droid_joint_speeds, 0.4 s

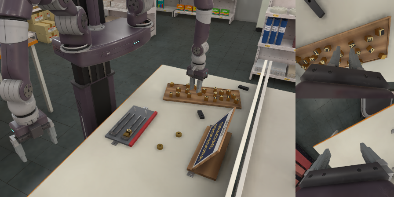R joints 55 42 18 95 0 25 -55, 293 -521 173, -1 1 -100, 0 100 1, 94. L joints 14 52 26 102 -7 0 85, 373 265 64, -1 0 -100, -100 -2 1, 29. Torso joints 888. Base. Camera 945 -686 751, -57 59 -57, 73 69 -2

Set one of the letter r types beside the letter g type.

[0.00, 0.00, 0.00, 0.00, 0.00, 0.00, 0.00, 0.00, 0.36, 0.17, -0.12, -0.22, 0.21, 0.16, -0.65, 0.69, 0.000, 0.000, 0.000, 0.000]
